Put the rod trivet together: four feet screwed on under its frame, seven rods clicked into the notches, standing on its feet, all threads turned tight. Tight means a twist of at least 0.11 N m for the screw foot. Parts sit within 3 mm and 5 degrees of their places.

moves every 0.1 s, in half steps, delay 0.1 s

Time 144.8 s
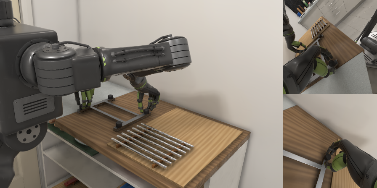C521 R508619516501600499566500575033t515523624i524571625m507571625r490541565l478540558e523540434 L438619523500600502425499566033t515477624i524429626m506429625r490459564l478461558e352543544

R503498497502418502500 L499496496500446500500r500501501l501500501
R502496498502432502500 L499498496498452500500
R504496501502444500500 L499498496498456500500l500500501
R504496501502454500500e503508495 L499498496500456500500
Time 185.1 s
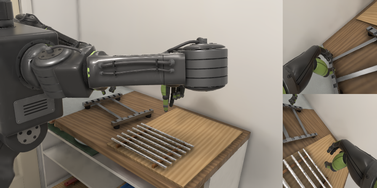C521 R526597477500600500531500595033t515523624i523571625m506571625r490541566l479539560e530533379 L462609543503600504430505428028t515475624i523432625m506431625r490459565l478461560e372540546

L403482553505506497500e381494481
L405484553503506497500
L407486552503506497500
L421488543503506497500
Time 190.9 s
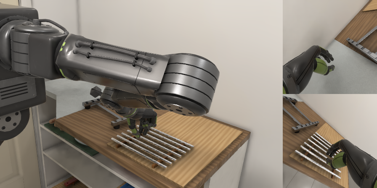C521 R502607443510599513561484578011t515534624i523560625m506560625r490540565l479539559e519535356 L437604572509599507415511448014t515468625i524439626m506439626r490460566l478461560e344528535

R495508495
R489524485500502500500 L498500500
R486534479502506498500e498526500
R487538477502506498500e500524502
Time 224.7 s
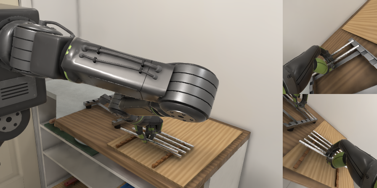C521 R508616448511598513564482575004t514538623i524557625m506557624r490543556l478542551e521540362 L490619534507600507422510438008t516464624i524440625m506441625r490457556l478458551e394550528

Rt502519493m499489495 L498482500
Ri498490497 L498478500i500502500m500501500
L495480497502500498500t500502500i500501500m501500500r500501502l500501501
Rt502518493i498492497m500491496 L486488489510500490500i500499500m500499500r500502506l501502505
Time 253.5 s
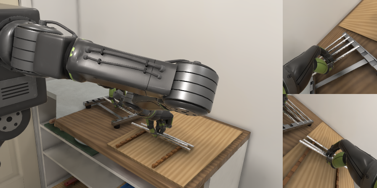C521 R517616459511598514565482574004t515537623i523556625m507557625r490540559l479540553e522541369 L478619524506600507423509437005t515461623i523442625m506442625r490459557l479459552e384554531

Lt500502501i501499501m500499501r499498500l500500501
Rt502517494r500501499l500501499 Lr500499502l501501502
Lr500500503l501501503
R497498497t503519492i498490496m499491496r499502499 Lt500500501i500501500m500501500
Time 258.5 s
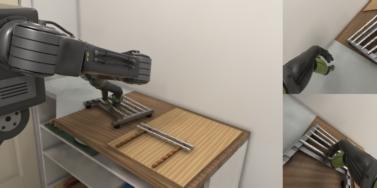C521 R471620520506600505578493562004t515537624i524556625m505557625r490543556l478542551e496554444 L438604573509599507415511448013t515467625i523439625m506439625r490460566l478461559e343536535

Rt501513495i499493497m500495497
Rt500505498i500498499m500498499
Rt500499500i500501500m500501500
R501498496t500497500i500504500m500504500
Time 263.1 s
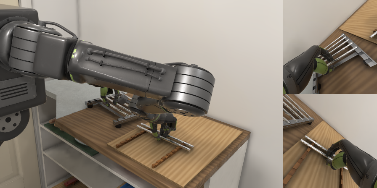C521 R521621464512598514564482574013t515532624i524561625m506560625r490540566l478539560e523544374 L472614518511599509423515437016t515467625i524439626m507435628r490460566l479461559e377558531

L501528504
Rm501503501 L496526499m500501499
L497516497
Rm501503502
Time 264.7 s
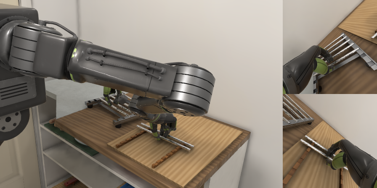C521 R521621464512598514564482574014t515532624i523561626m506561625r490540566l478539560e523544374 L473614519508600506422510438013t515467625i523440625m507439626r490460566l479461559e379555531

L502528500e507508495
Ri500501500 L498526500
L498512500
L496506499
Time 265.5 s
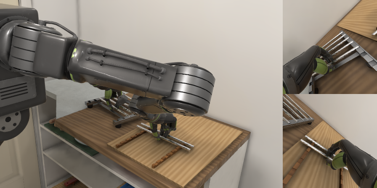C521 R521621464512598514564482574014t515532624i523562626m506561625r490540566l478539560e523544374 L475619520508599507422510438013t515467625i524440626m506439625r490460566l479461559e380557530

Rt500504501 Lt501485495i499508497m500507497r500500497l500500497
R498500498500500500500t501503499i500498499 Lt502480492i498510496m500510496l501500497
Rt501508497i499496498m500497498r500500498l501500498 Lt502481493i498510497r500500497
Rt501512495i499494497m500495497r500500497 Lr500500497l501499498
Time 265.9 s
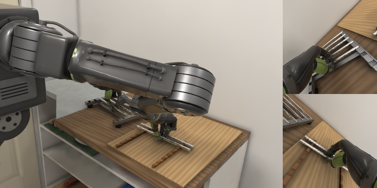C521 R521621464512598514564482575007t515535625i524557626m506557625r490540566l478539560e523543374 L475619520508600506422510438004t515462623i523443625m506443624r490460563l479461557e380557530

Ri499494498l501500497 Li499510496l501499498
R498496500t502515494i499492497m499493497r500500497 L498498502t502484494m499506498r500500497l500500498
R496486499t502519493i498490497m499491496r500500497l501500497 L498496502t502486495i499508497m499505498r500500497l500500498
R496474499t502520492i498490496r500500497 L498492500t501488496i498507498m499504499l500500498
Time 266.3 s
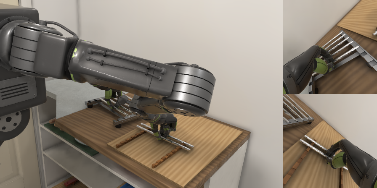C521 R521622464512598514564482575005t515536624i524556625m506556625r490540563l479539557e523544374 L475619520507600506422510438004t515462623i524443625m507443624r490460561l479460554e380557530

R498466502i497489496m499490495r500500497l500500498 L498488500t501489496i498506498r500499497l500499498
R498468502i498490496m499491496r500501497l500500498e503482497 L498486500t501491497i499506498m500503499
R496478499t502519493l500501498e501488504 Lt501492497i499505498l500499499
Lt500495499i500504499m500501499r500499499l500499499
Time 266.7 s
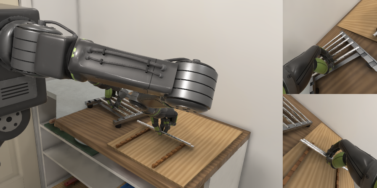C521 R521616464512598514564482574004t515537624i524556625m506556625r490541559l479539553e523541372 L475618520507600506422510438000t516460623i523445624m506444624r490459557l479459552e380557531

Rt502517494i498491497m500492496r499501498l500501499 Lt500500501i500500501r499498500l500499500
Rt502516494i498492497l500501499 Ll500500501
Rt502515495m500493497 Lr500500501
Ri498493497r500501499l500501499 Lm500501501r500500501
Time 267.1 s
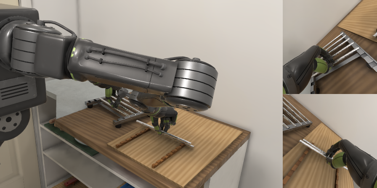C521 R521615464512598514564482574004t515536624i524555625m506556625r490542557l479541552e523540372 L475617520508600506422510438000t516458623i523446625m506444623r490458557l478458552e380556531

R496496499t502514495m500494497 Lt500501500m500500501l501501501
R495496497r500501499 Lt500502501r500500502l501501502
R497496497t502513496i499494498 Li501500500r500501503l501501502
Lt500503501r500501503l500501502
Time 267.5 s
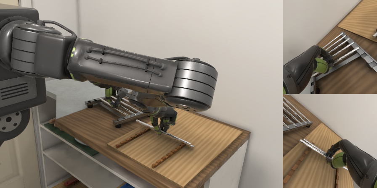C521 R521615463512598514564482575005t515536624i523556625m507556625r490543556l478542551e523540372 L475617520508600506422510438000t516458623i523446625m506445624r490458559l479459554e380556531

Rt502514495i499493497 Lr500501503l500501502
Ll500501502
L496488501t499503501i500499500m500499501r500500502
L495464503t499505501i500497500m500497501r500500502l501500502
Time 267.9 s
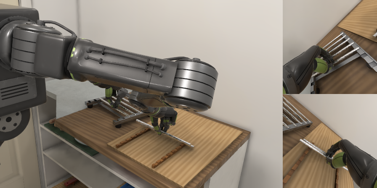C521 R521615463512598514564482575005t515536624i523556625m507556625r490543556l478542551e523540372 L475617520507600506422510438000t516459623i524446625m506444624r490459562l478461556e380556531

R493486505t501515495m499493497 L483452523500502500500t500506501i500494501m500496501r500500502
R483468511500502500500 L462462553500504500500t500506500m500496500r500500502l500500502
R465464531500504502500 L446476579500506498500i500496500r500500502l500500502e430466520
R439480556498506502500 L442484588500508498500t500502500
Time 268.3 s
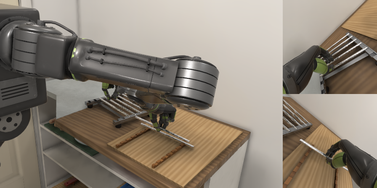C521 R519612465511598513565482574005t515536624i523556625m506556625r490543556l478542551e524539373 L470610528507600506421510439011t515466624i524440626m506440625r490459565l479461558e374552533

R423494574496506501500e504516617 L440488589500508498500
R418498579495506503500e496514626 L442488590500506498500
R420496579497506503500e484516623 L442488588500506500500
R419496575497508503500e473524619 L443488586500506500500
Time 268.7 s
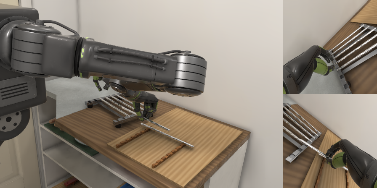C521 R503610481510599510569486571005t515536624i523556625m506556625r490543556l478542551e524542394 L457607548509599506418511444014t515468624i524439625m506439625r490459566l479461560e358545536

R419496575497508503500e463524615 L443486584502506498500
R419498575498506502500e453520613 L441486584502506498500
R421498575498506502500e447516605 L447488577500506500500
R421496575497508503500e438518599 L458490563500506500500
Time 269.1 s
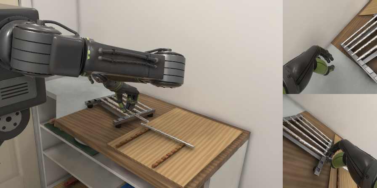C521 R486611498508599508573489568005t515536624i523556625m506556625r490543556l478542551e517547419 L445605567509599506416511448014t515468624i524439625m506439625r490459566l479461560e348540535

R421496573497508503500e433512592 L475494540
R423496572499506504500e426510587 L490494516
R439508556500504502500e438514562
R465526531e456524534
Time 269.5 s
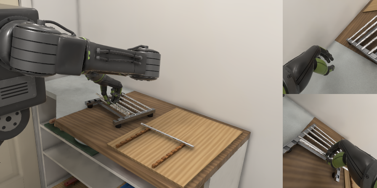C521 R471610512506600505576492564005t515536624i523556625m506556625r490543556l478542551e503550440 L440604575510599506414511450014t515468624i524439625m506439625r490459566l479461560e345538535

R488530510e477520513
R498514500502500500500
R500502498
hold
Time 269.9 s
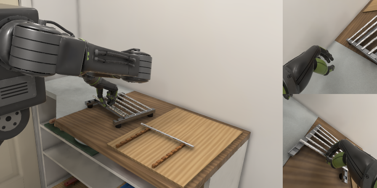C521 R466616517506600505577492564005t515536624i523556625m506556625r490543556l478542551e497553444 L441604575509599506414511450014t515468624i524439625m506439625r490459566l479461560e345538535

hold
hold
hold
R503496495
hold
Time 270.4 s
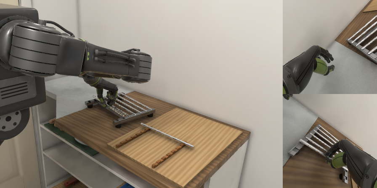C521 R466616517506600505577492564005t515536624i523556625m506556625r490543556l478542551e497553444 L440604575509599506414511449014t515468624i524439625m506439625r490459566l479461560e345538535

hold
hold
R501502496500504500500
R503508497500508500500
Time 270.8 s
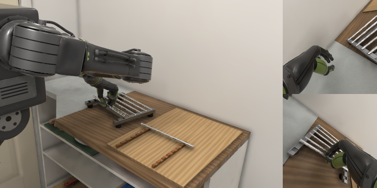C521 R466616517506600505577492563005t515536624i523556625m506556625r490543556l478542551e497553444 L441604575509599506414511449014t515468624i524439625m506439625r490459566l479461560e345538535

R500510498
R500510500
R501508496
R504504493
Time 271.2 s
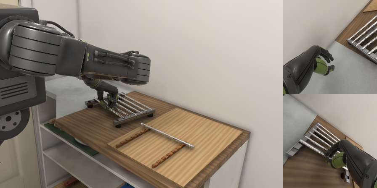C521 R466618517506600505579493561005t515536624i523556625m506556625r490543556l478542551e496555444 L440604575509599506414511449014t515468624i524439625m506439625r490459566l479461560e345538535

R503500495
R500498498
hold
hold
R500498498t501507498i500497499m500496498
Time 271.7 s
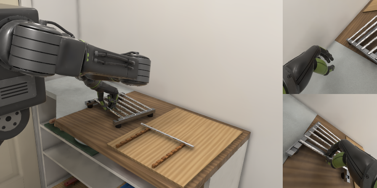C521 R467619517506600505579492561005t514536624i523556625m506556625r490543556l478542551e496555444 L440604575509599506414511449014t515468624i524439625m506439625r490459566l479461560e345538535

Rt500499500i500499500m500499500
Rt500498500i500502500m500502500
R498494498t500497500i500503500m500504500
R499474496i500503500
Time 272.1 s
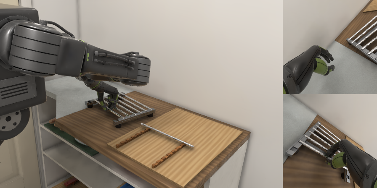C521 R467619517506600505579492561008t514534624i524556625m507557625r490543556l478542551e496555444 L441604575509599506414511449014t515468624i524439625m506439625r490459566l479461560e345538535

R504456493t500499500m500503500r500500501l500500501 L502498492
R523456478500498500500i500502500r500500503l500500503e530472484 L510500471502498498500
R545466463502496498500r500499504l500499503e546474465 L520502447502496498500
R565482444502494498500r500498507l501498505e559480443 L531502421503496497500
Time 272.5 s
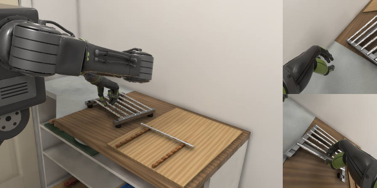C521 R468612515506600505579492561013t514532624i524559625m507561625r490542557l478542552e499552442 L441604573510599507415512449014t515468624i524439625m506439625r490459566l479461560e345538535

R575492434502494498500i500501500r500499504l500499503e565484426 L541502404503494497500
R581498429502494498500t501500500r500501503e563486415 L543506397503494497500
R580498431503492497500r500500502l500500502e556484412 L541506396503494497500
R578498431503492497500r500500502e549486406 L541508396503492497500
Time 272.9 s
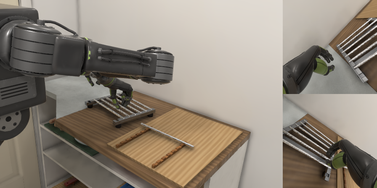C521 R484610502507599507576490564014t515532624i524561625m507561625r490541563l478540556e513548427 L449606554512599509417515446014t515468624i524439625m506439625r490459566l479461560e347543535

R578498431503492497500e544480401 L540506398503492495500
R580500431503492497500r500499501l501500501 L540508398503494497500
R580498431502494498500r500499501 L542506399503494497500
R580500431500494498500 L539508402503494497500
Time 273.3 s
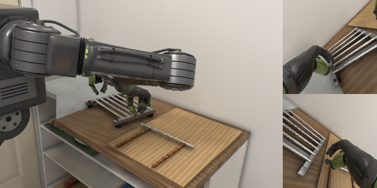C521 R501610488510599510571486569014t515532624i524561625m507561625r490541565l478540558e522544405 L458608532515598512421519442014t515468624i524439625m506439625r490459566l479461560e358551535

R580498431503492497500r500500501l500499501e510480398 L535512411503494497500
R578498433503492497500e503478400 L523528441
R573502436503494497500e497482409 L508544471
R548522457502496498500 L500542492
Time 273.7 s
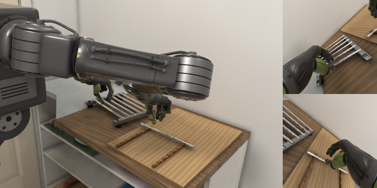C521 R519610473511599512567484572014t515532624i524561625m507561625r490540566l478539559e525540382 L466611514517598514424522439014t515468624i524439625m506439625r490459566l479461560e371560531

R521538480 L498534500
R503528495 L498530502e503510495
R500508500 L496534499e503510495
L492534498m501497503
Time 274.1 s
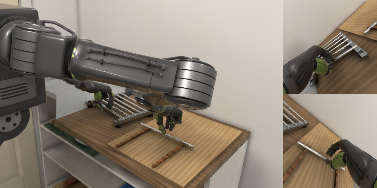C521 R526616467511598513566483573014t515532624i524561625m507561625r490540566l478539560e524541375 L467618513518597515424523440012t515468624i524439625m506442623r490459566l479461560e372563529

Lm501495505
Lm501494506
Lm501493507
Li500499501m501492507
Lm501491508
R499498504 Lm501490508
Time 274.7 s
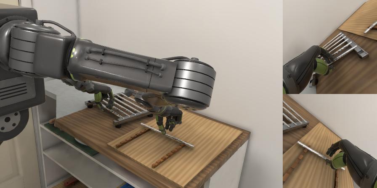C521 R526616467511598513566482573014t515532624i524561625m507561625r490540566l478539560e524541375 L467618513519597516424525440011t515468624i524440625m506443622r490459566l479461560e372564529

R498498508 Li500499501m501489508
Lm502488508
Lm502487509
hold
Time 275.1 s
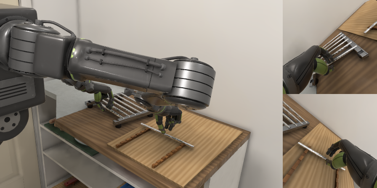C521 R526616468511598513566482573014t515532624i524561625m507561625r490540566l478539560e524541376 L467618513519597517424525440012t515468624i524439626m506443623r490459566l479461560e372564529

Lm501486509
R500506502 L492528498m501485508
R497518505500498500500 L494512499
R494526507 L494498499i500500499m502485507
R495524503 L498486502m502485506
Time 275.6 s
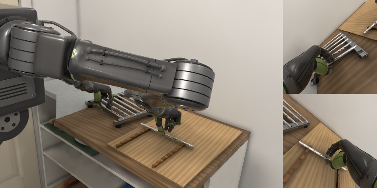C521 R525619468511598514565482574014t515532624i524561625m507561625r490540566l478539560e524542376 L466617513517597516424523440013t515468624i524439626m506441626r490459566l479461560e372563529

R496516501 L500480502498500500500
L498480500m500498499
L500486502495500503500m499509495
L509494514489500514500i500501500m498511495
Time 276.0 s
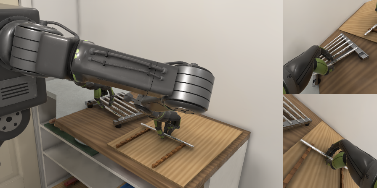C521 R525622469511598514565483574014t515532624i524561625m507561625r490540566l478539560e524544377 L466614513516598514424522439019t515468624i524439625m508430630r490459566l479461560e372562530

L517502518486500517500m499507497e529474506
L510518510490500510500
L502528502
L496524499
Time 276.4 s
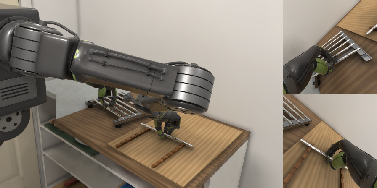C521 R525622469511598514565482574014t515532624i524561625m507561625r490540566l478539560e524544377 L469617516507600506422510438014t515468624i524440625m506439626r490459566l479461560e376559531

L497512497
hold
hold
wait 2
L496498501
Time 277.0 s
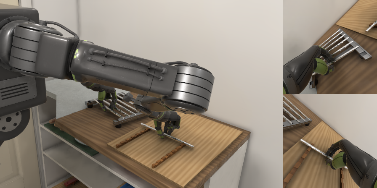C521 R525622468511598514565482574014t515532624i524561625m507561625r490540566l478539560e524544377 L469619515508599506422510438014t515468624i524440625m506439625r490459566l479461560e376561530

R497498497 L495498503
hold
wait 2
R500498500t500504500i500496500m500495500 Lm500501500
R500498502 Lt500494498i500503499m500504498r500500499l500500499
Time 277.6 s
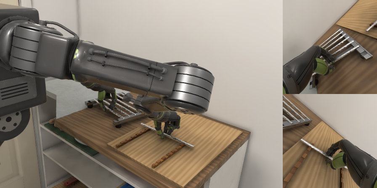C521 R525622468511598514565482574014t515532624i524561625m507561625r490540566l478539560e523544377 L468619516508599506422510438013t515468624i524440625m506439625r490459566l479461560e375561530

Rt500504500i500495500m499500500 Lt501486496i499507498m500507497r500500497l500500497
Rt500502499i500499499m500499499 Lt502480493i498510497m499510496l501500497
Rt501509496i499496498m500495497r500500498l501501498 Lt502483493i498509497m499509496r500500497
Rt502517493i498492497m500491496r500500497 Lt502483493i498509497m499509496r500500497l501499498
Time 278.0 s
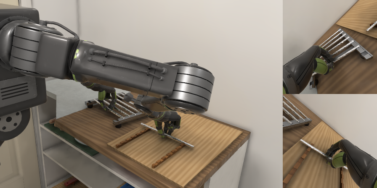C521 R525622469511598514565482574008t515536624i524558626m506559626r490540566l478539560e524544377 L468619516508599506422510438005t515462623i523442625m507442624r490459564l478461558e375561530

Rt502519492i498490496m499489495r500500497l501500497 Ll500500498
R498494500t502517493r500500497l501500497 Lt502484494r500500497l500500498
R498484500i498490496r500500497 L498494500t502485494l500500498
R498472500r500500497l500500498 L498490500t502486495i499508497r500499497l500499498
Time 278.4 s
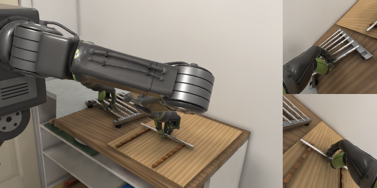C521 R525622469511598514565483574004t516538623i524558625m506558625r490540563l479539556e524544377 L468619516508599506422510438004t515461623i523442625m506442624r490459560l479460555e375560530

R496466499t502518493i498491497r500500497l500500498 L498488500t501488496m500508497l500499498
R496468499e502482498 L496486499t501489496i500507497m500507497r500499498l500499498
R498478500m499491496r500501497l500501498 L496490499t501490497i500505498m500505498r500499498
R498492500 Lt501499500i500500501m500501500l500499499
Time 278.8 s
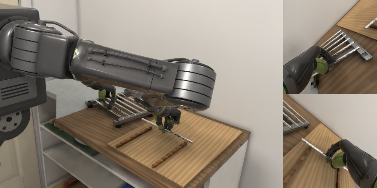C521 R525616468511598514565482574004t516538623i523557625m506557624r490540559l479540554e524541376 L468617516508599507422510438000t515456621i522447623m506446623r490459558l478459552e375560531

L498500500t500509503i501496502m500495502r500501507l500502506
Rt501518493r499501499l500501499 Lm500494503r500502507
L496496499t499510502i501494501m500491503
L496474501m500496501r500500502
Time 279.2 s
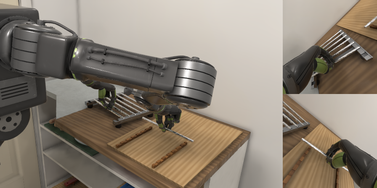C521 R525616468511598514565482574004t516538623i523558625m506557625r490541557l479541552e524541376 L468617516508600506422510438004t515462623i524443625m506443625r490460562l478461556e375560531

R496492501r500501499l500501499 L492452510r500500502l501500502
R487476505 L477456542500502500500e468464518
R474462515498500500500 L461470576500506500500r500500502e441460520
R445470535498504502500 L451482594500508500500l500500501e427464515
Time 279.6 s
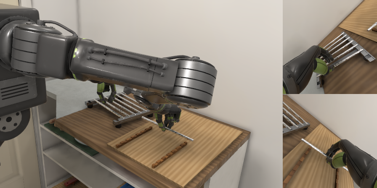C521 R524614469511598514565483574004t515538623i523557625m506557625r490542556l478542551e524540376 L466610520508599507422510438013t515467624i524439625m506439626r490460565l479461559e372555533

R417486554498506502500 L450486598500508498500e428468509
R405496563495506503500 L453488596500506498500e436470505
R405498563495508503500 L451488596500506498500e442470502
R405496562497508503500 L451486596502506498500
